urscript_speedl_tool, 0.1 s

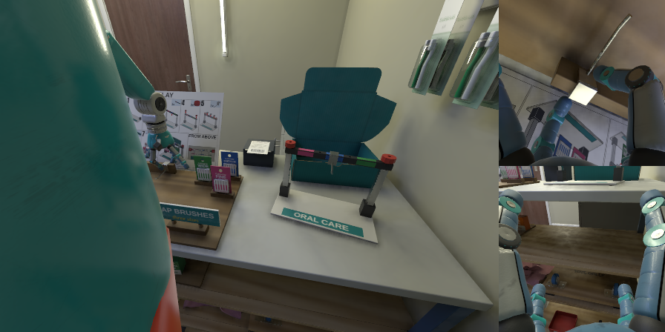R 223 412 -20, -7 -5 100, 68 73 9, 126, tips 0 -73 123, 72 0 123, 0 72 123, -72 0 123. L -302 332 586, 0 100 0, -42 0 -91, 35, tips 0 24 123, 96 0 109, 0 -24 123, -95 0 110. Base. Head 57 30. Camera 1227, 0 50 86, 100 0 0

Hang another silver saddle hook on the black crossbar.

speedl(in_tool([0.000, 0.000, 0.000, 0.00, 0.00, 0.00]), a=5) # right
rq_move(0) # right
set_thumb([0.000, 0.000, 0.000]) # right
set_index([0.000, 0.000, 0.000]) # right
set_middle([0.000, 0.000, 0.000]) # right
set_ring([0.000, 0.000, 0.000]) # right
speedl(in_tool([0.000, 0.000, 0.000, 0.00, 0.00, 0.00]), a=5) # left
rq_move(188) # left
set_thumb([0.000, -0.020, 0.000]) # left
set_index([0.000, 0.000, 0.000]) # left
set_middle([0.000, 0.017, 0.001]) # left
set_ring([0.000, 0.000, 0.000]) # left
set_base([0.000, 0.000, 0.00])
set_head([0.00, 0.00])
